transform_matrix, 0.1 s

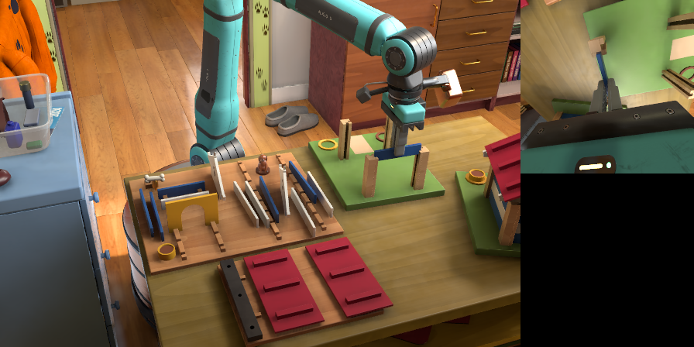R 667 166 134, 1 2 -100, -97 25 0, 5. Camera 1525 -630 839, -73 39 -56, 47 88 -1
matrix: -0.248 -0.969 0.007 0.667 -0.968 0.248 0.021 0.166 -0.022 -0.002 -1.000 0.134; gripper: 0.005

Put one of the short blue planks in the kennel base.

matrix: -0.247 -0.969 0.000 0.667 -0.969 0.247 -0.002 0.167 0.002 -0.001 -1.000 0.110; gripper: 0.000
